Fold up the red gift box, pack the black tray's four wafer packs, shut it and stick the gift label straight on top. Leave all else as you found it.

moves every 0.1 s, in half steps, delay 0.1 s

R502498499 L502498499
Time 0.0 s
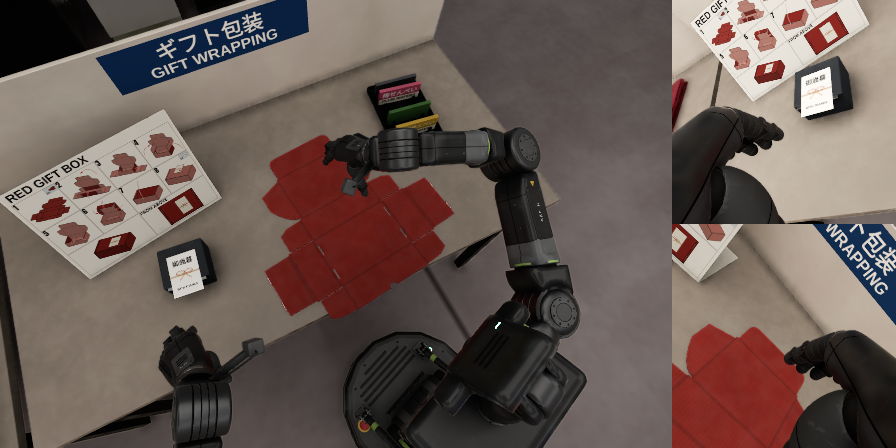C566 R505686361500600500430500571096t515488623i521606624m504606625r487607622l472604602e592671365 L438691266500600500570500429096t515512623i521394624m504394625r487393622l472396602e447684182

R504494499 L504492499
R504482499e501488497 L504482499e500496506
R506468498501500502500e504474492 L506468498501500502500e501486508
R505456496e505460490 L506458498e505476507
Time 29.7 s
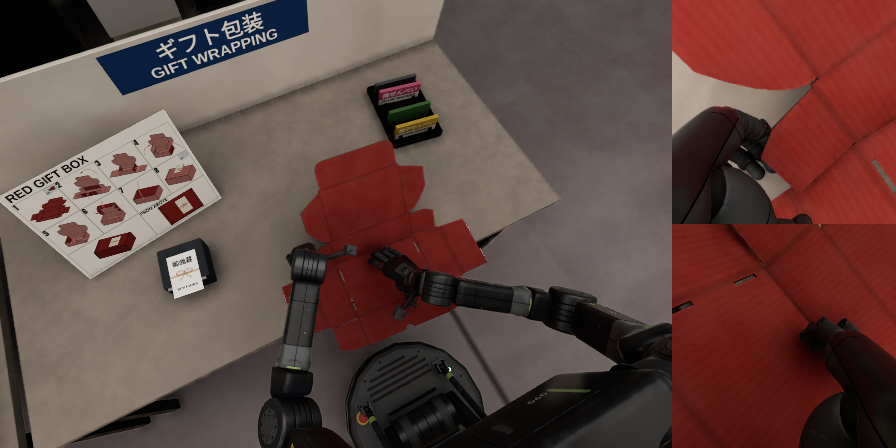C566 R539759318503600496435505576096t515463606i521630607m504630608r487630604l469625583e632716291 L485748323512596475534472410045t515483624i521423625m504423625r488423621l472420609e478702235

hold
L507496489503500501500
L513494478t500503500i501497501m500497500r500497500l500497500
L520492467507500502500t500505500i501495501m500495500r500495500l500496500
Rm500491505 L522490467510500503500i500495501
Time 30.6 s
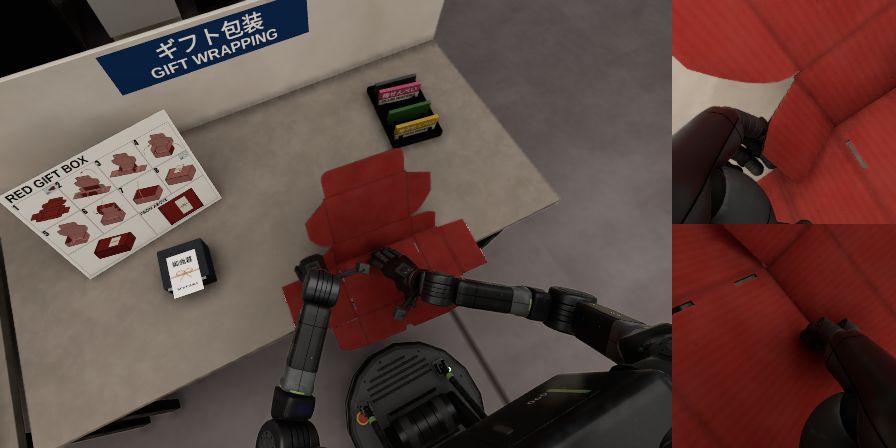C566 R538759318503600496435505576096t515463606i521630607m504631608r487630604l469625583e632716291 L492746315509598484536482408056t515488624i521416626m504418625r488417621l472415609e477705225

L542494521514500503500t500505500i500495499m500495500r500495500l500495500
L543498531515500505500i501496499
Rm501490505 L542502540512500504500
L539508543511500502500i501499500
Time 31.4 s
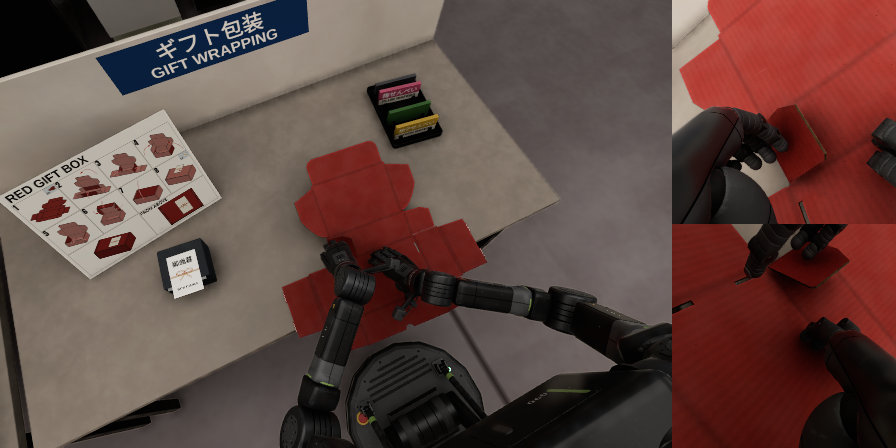C566 R539759318503600496435505576096t515463606i521630607m504631607r487630604l469625583e632716292 L507747329505600501536500407069t515495624i521409625m504411625r488411622l472410609e488711231

Rm501490506 L512512515
L504504505i500501500
hold
hold
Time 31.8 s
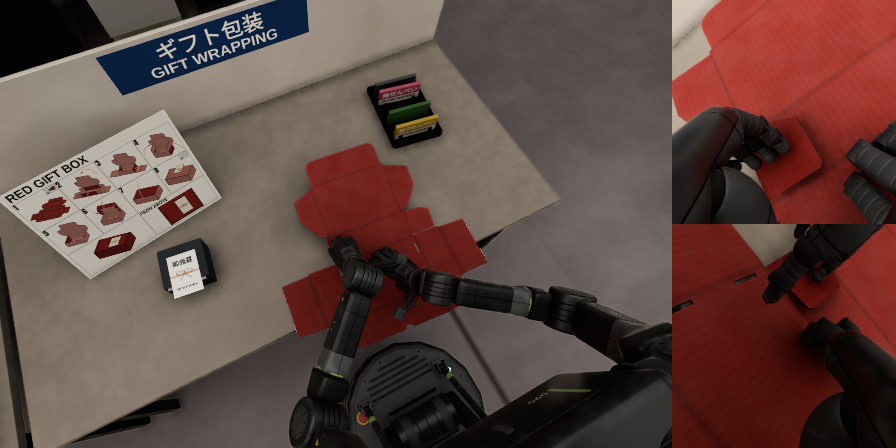C566 R539759318503600496435505576096t515463606i521630607m504631607r487630604l469625583e632715292 L511750332505600502536500407068t515495624i522412626m504411625r488411622l472410609e491711234

L498494494
R505512496t500503503i500498502m500492506r500498502l501498502 L498486488
R507500495m500497502 L498478482
R507484495494498494500t500508506i500495503m500496502r500495505l501496505 L498472477t500498500i499502499m500502500r500502500l500502500
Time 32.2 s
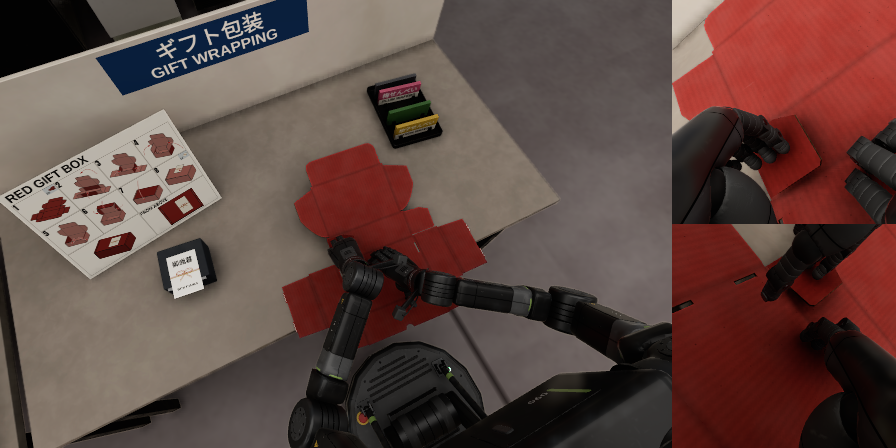C566 R539759318503600496435505576096t515464606i521629608m504631608r487630605l470624584e632716292 L511749331505600502536500407068t515495624i521411626m504411625r488411622l472410609e491711233

R503478501496488495500t500516510i500491505m500492504r500495504 L498468471502500499500t501496500i499500500m500501500
R501478508499476498500t501525513i500486507m500492504r500496503l501497504 L502472463504500499500t501489500i500504500m500503500e482498473
R501484515503460501500t501523511i500488506m500493504r500497502 L508480450508500499500t500499500i500501500m500501500e482504455
R500488519505448502500t500490495i500503500m500500502r500496503l501496504 L511488443513500500500t500499500i500502500m500502500r500503500l500503500
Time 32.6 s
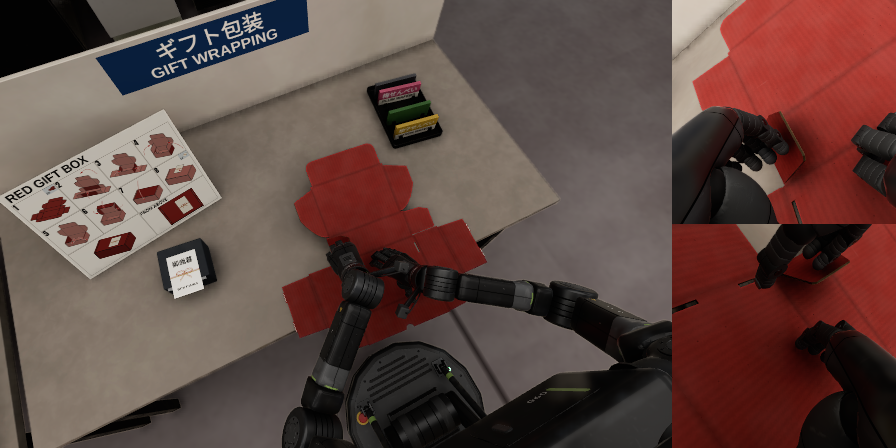C566 R539755318506600494429508570096t516481617i521619614m504624612r487624610l471620589e632714295 L510743325505600504536502407062t515490624i521413626m504413625r488413622l472412609e487711228

R501490521505442502500t499487495i500502502m500497505r500491507l501492507 L515494429517500500500t499500500m500501500
R503488520505440502500t499493498i500496505m500492508r500489508l501489509 L517498422520500501500t500494500i500503500m500502500
R503488520505438502500t499504502i500490507m500489508r500488507l500489508 L520500419522500503500t501489499i500506500m500503500
R501488521505438502500t500508505i500488507m500488507r500488505l500490507 L522502418522502503500t500501500i500502500m500502500r500502500l500501500
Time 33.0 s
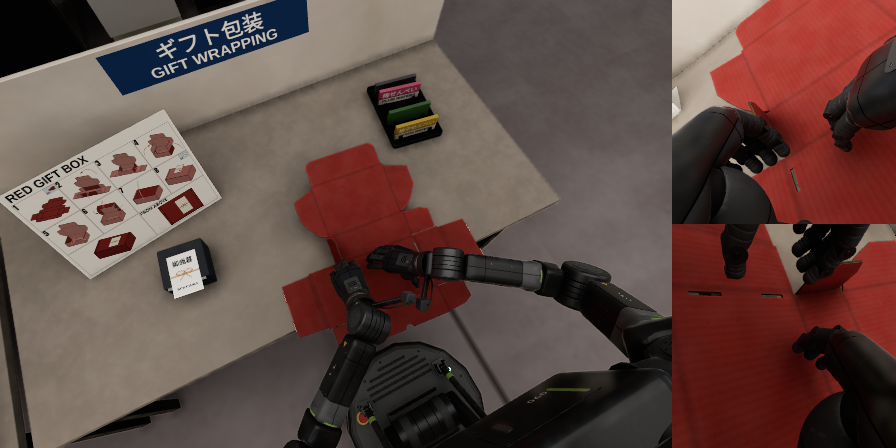C566 R540753323506600501407505536096t515478618i521617618m504619618r488616617l472612597e637707305 L513741311504599516536513408057t515487624i521415625m504415625r488415622l472415609e485714211

R502488523505438502500t500507504i500488505m500488504r500488503l500490506 L525508421524500506500i500501500m500503500e508494393
R502490523505440502500i500487503m500488503r500490501 L528514424527498510500t499503501i500503500m500503500r500502500l500504500e524494394
R501490521505444502500t500507502i500490501m500490501r500489500l501495503 L533522433529498515500t500497500i500501500m500501500r500504500
R502492516505450502500t500511502r500495500 L536528440530498519500t501488499i500505500m500501500
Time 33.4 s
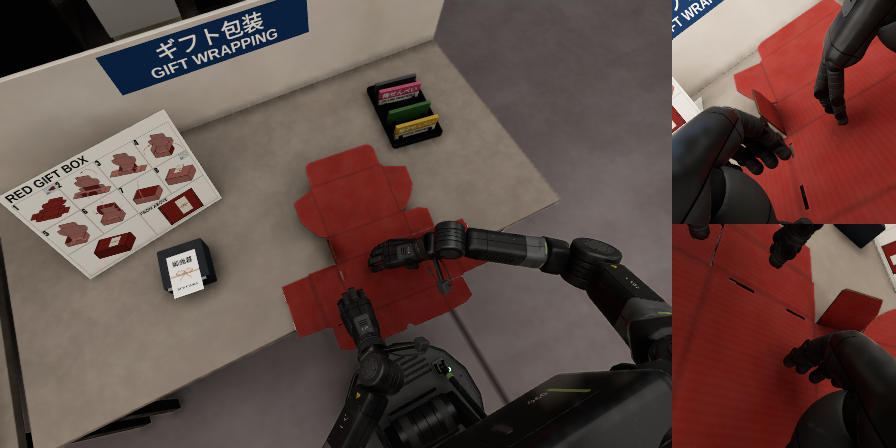C566 R540751328503600507400503492096t515486622i521600625m504603625r488600622l472599605e638697314 L518743295500594533535531412053t515487624i521419625m504418625r488417622l472417609e488713188

R500500513503464503500i500496500m500495500r500496500 L537530444532496523500t500498500i500502500m500501500
R500510506501478502500t500507501m499495500l500498501 L538530446532496523500t500503500m500502500e567494427
R501510502t500505500l500498501 L536530451529496522500m500502500e549492448
Rt500515501i500492501m500497500l500497501 L530528459526498518500e535494468
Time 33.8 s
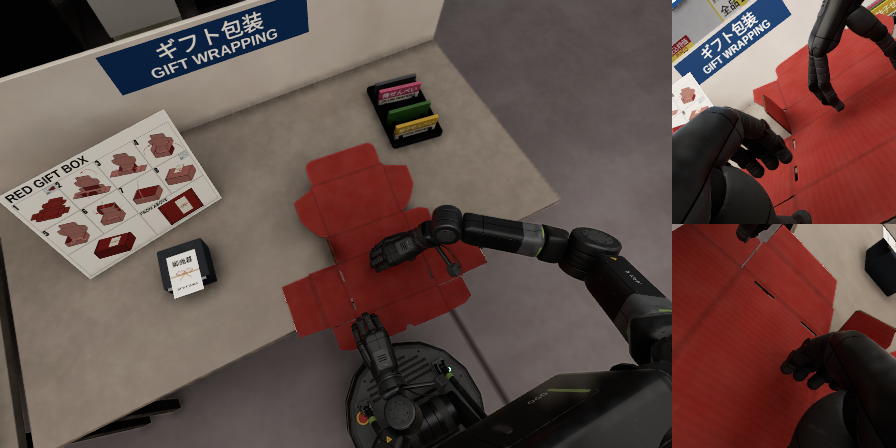C566 R540751330499600510406502465082t515497624i521593625m504595625r488594621l473597606e636694318 L525748283485583553531555422046t515482624i521422625m504420625r488421622l472419609e501712170

Rt500501500i500499500m500499500l500499500 L519532476517500513500
Rt500505500i500498500m500498500l500499500 L510538492509500507500
Rt500495499i501504499m500501500l500499501 L500540506
Rm500501500l500498501 L496534512503498501500
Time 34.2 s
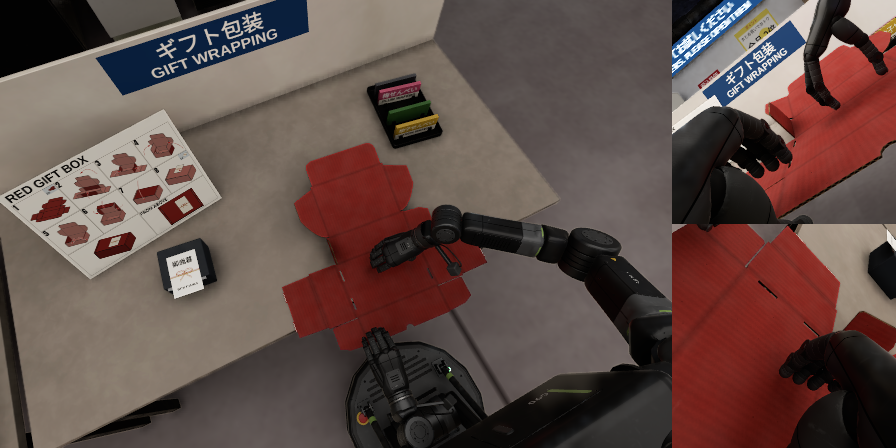C566 R540752330498600510407502464070t515505625i521590626m504592625r488593621l473594607e636694318 L529756278477574564525568431048t515485624i521422625m504421625r488421622l472419609e507713167

Ri500502500m500501500l500499501 L495520510
Rl500501500
hold
hold
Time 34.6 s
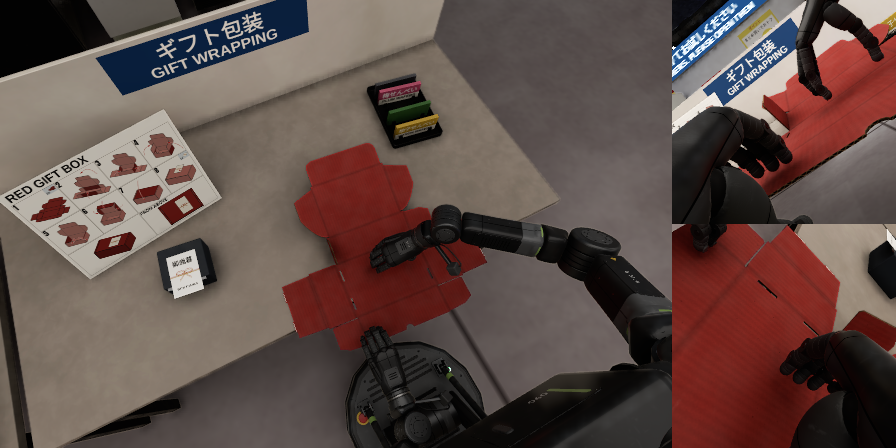C566 R540752330498600510407502464076t515501624i521592626m504593625r488593621l472593608e636694318 L529760280476573564526569432048t515485624i521422625m504421625r488421622l472419609e507714169

hold
hold
R499500503
hold
R498500501
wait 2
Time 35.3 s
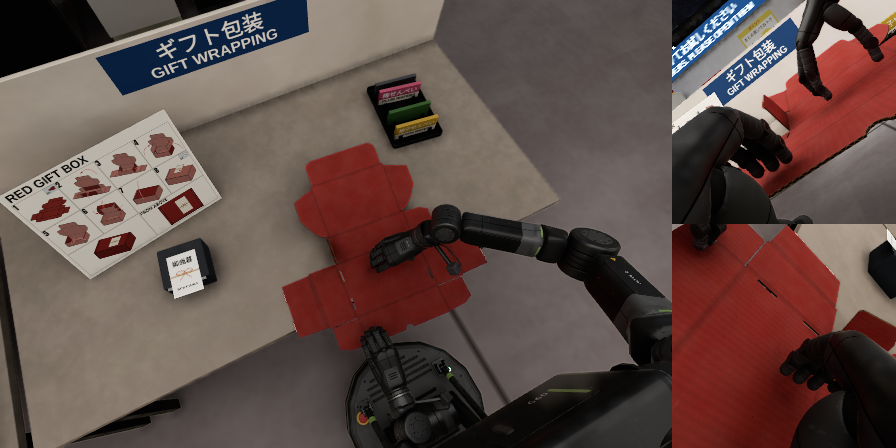C566 R540752331498600510407502464076t515501624i521592626m504593625r488593621l472594607e636694318 L529760279476573564526568432048t515485624i521422625m504421625r488421622l472419609e507714169

L495500510
R500502500 L491502522
R501508502 L489500529
R501518502 L489498527
R500522500 L490498525
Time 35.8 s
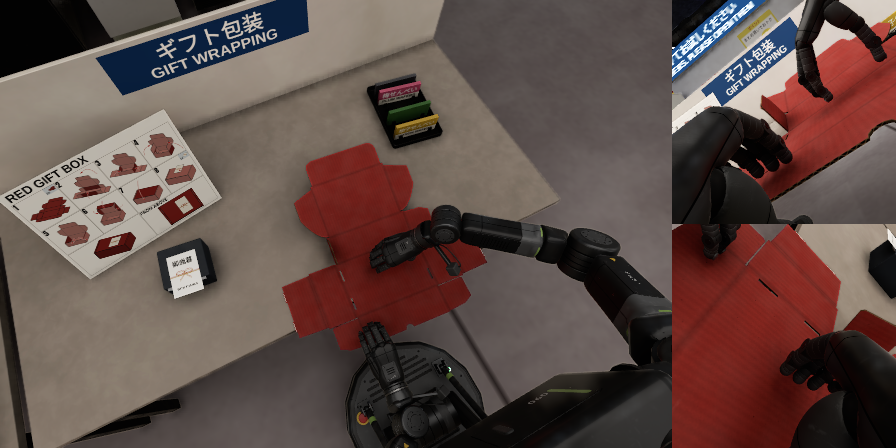C566 R540753331498600510407502465076t515501624i521592626m504593625r488593621l472594607e636694317 L527760283476573564526568432048t515485624i521422625m504421625r488421622l472419609e507715172

R499524498 L492496520
R500526500 L496482512496500499500
R503532501 L498466505490502497500
R503534501i500503500 L494450508485502493500
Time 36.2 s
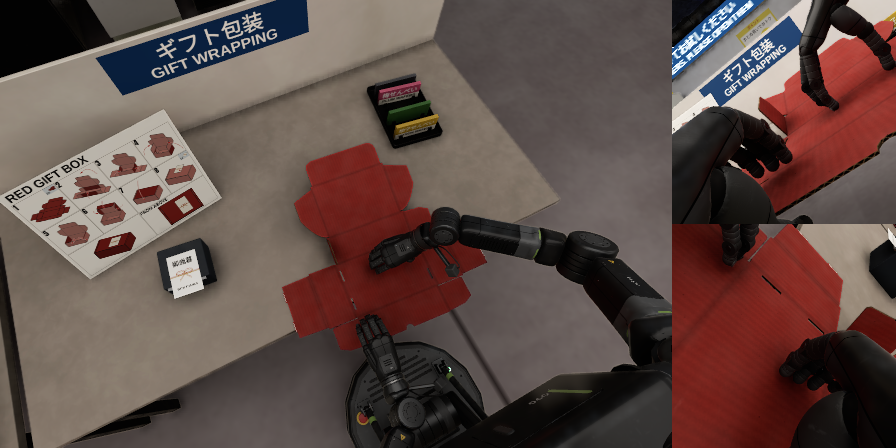C566 R539755330496600509407500464075t515501624i521590625m504593625r488593621l472594607e635696316 L526759287476574563526568431048t515485624i521422625m504421625r488421622l472419609e507716174

L488438519480502490500e489498500
Ri500505500 L484438533474504486500e472504527
L479444543470508481500
Rt500501501i500506500 L477456553463510479500t499495500
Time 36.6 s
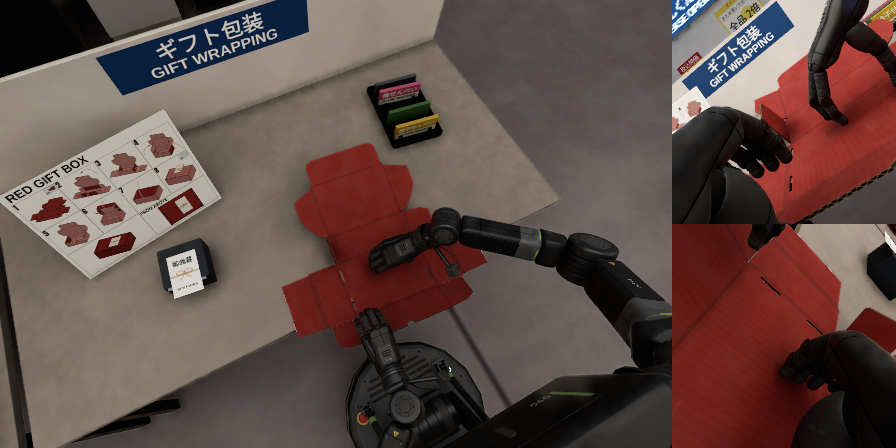C566 R539755330495600509407498464076t515500624i521589625m504593625r488593621l472594607e635696316 L525748290483583553529555422053t516489624i521422625m504421625r488421622l472419609e505716175

R504532501504500492500i500507500 L474466563458512479500t499493500
Rt500502501 L473478567464510481500
Ri501508500 L472490565478504485500t499490500
Ri501509499 L474498558490498489500t499489500
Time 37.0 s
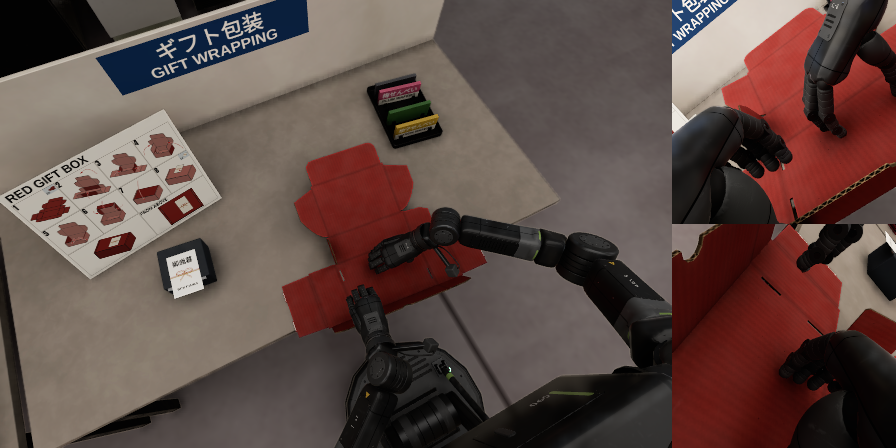C566 R539755331495599509407499464075t516501625i521589626m504593625r488593621l472594607e635696316 L521742300499596530528529408054t515491625i521422625m504421625r488421622l472419609e493717194

R506534500t499499500 L476506547500494494500t500488500
Rt499502500i500502500m500499500 L479510537506494498500t500488499
Rt500507500i500498500m500497500 L482512532508494499500
Rt500509501i500497501 L488506515504496501500t501489499
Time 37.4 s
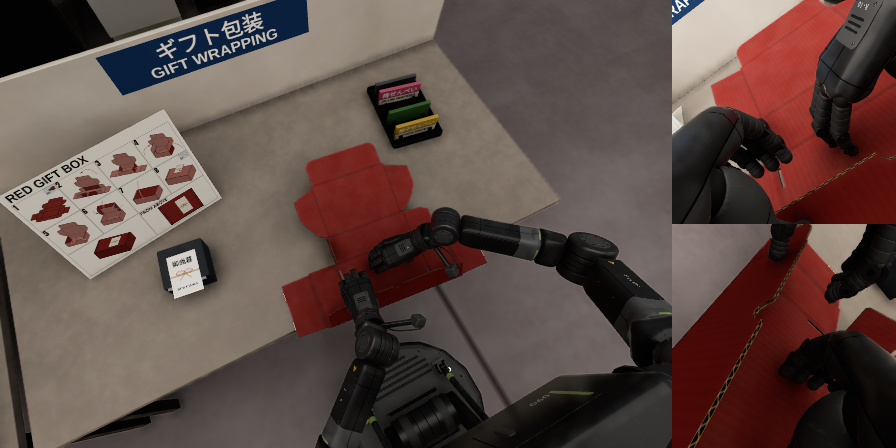C566 R539755331495599509407499464075t515501625i521589625m504592625r488593621l472594607e635696316 L517742310504596528532525408051t514488625i521422625m504421625r488421622l472419609e492717203

Rt500508501i500498501 L498496494496500501500e491496499
Rt500506501i500500501m500501500 L508492474492504503500t501489499e486494490
Rt500505500 L516492460495506504500e491496476
Rt500504500i500501500 L520500448503502508500e507500449
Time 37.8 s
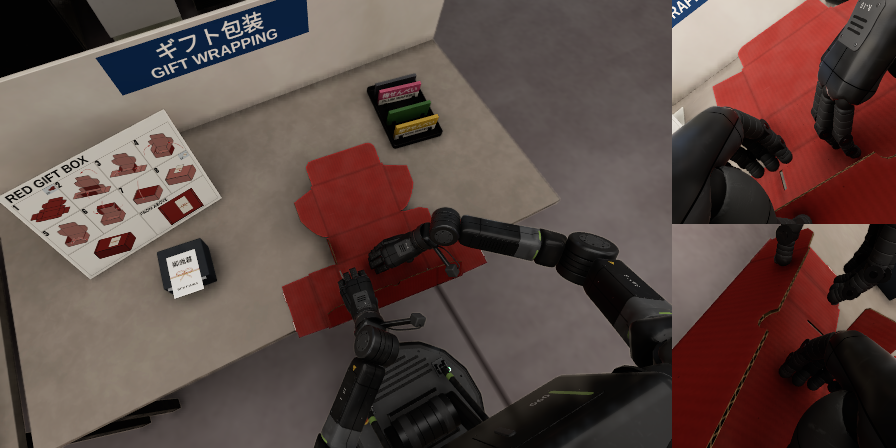C566 R539755331495599509407499464074t515501625i521589626m504590625r488593621l472594607e635696316 L518741308504596526530524408046t515483625i521422625m504421625r488421622l472419609e491717202

Rt500505500 L518506445515496514500t501496499e524500424
Rt500504500 L519512446526492514500t501499499e540500409
Rt500503500i500501500 L517518453529492515500t500501500
L514522463524494515500t500504500
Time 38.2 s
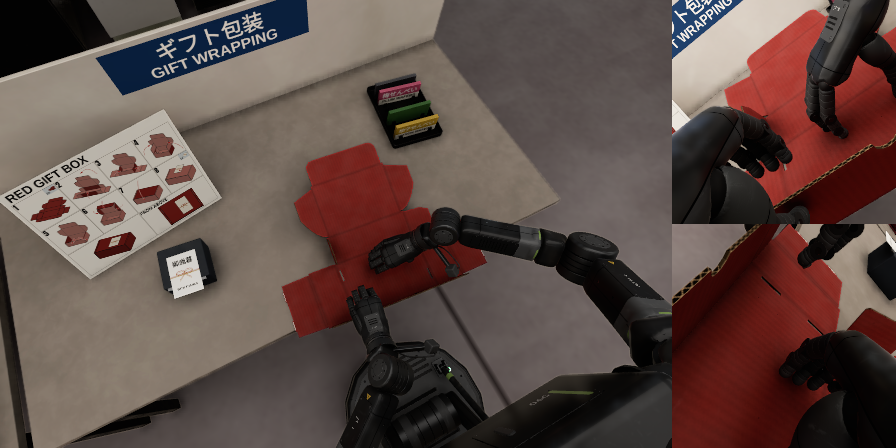C566 R539755331495599509407499464075t515501624i521589625m504591625r488593621l472594607e635696316 L523742296494592538529538412041t515478623i521422625m504421625r488421622l472419609e498717184

Ri500502500 L510518473519496510500t500506501
Rm500501500 L504510488510496505500t500506501
Rt500502501
Rt500502500
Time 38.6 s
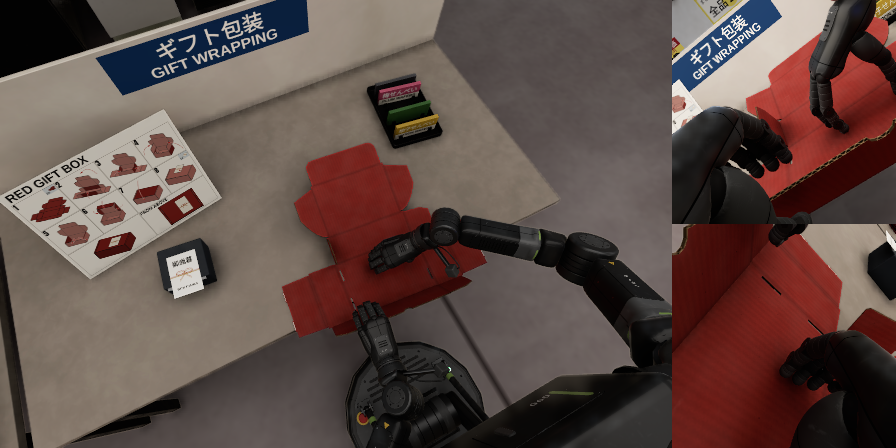C566 R539755330495599509407499464075t515501624i521590625m504591625r488593621l472594607e635696316 L524744291487587548529550418046t515483624i521422625m504421625r488421622l472419609e503716177

hold
L498502501
hold
L494500502t500504500i500496500m500497500r499497500l500497500
